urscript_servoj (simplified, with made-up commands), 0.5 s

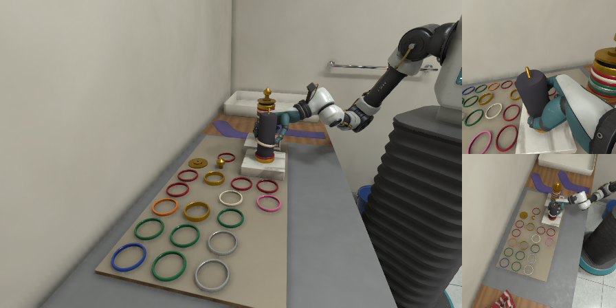R joints -7 27 122 -11 -60 99, 481 -365 133, 70 24 -67, 41 -91 10, 59, tips 15 11 124, 24 84 125, 7 86 125, -10 41 64, -22 40 58. Torso joints 337. Base. Camera 982 186 438, -49 -75 -45, -84 54 2
servoj([-0.1170, 0.4691, 2.1302, -0.1883, -1.0539, 1.7276])
rq_move(99)
set_thumb([0.015, 0.011, 0.124])
set_index([0.024, 0.084, 0.125])
set_middle([0.007, 0.086, 0.125])
set_ring([-0.010, 0.041, 0.064])
set_little([-0.022, 0.040, 0.058])
set_torso([0.337])
set_base([0.000, 0.000, 0.0000])

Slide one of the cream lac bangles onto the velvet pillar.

servoj([-0.1174, 0.4680, 2.1310, -0.1880, -1.0556, 1.7282])
rq_move(59)
set_thumb([0.015, 0.002, 0.124])
set_index([0.024, 0.093, 0.125])
set_middle([0.006, 0.092, 0.126])
set_ring([-0.010, 0.041, 0.066])
set_little([-0.021, 0.039, 0.059])
set_base([0.000, 0.000, 0.0003])
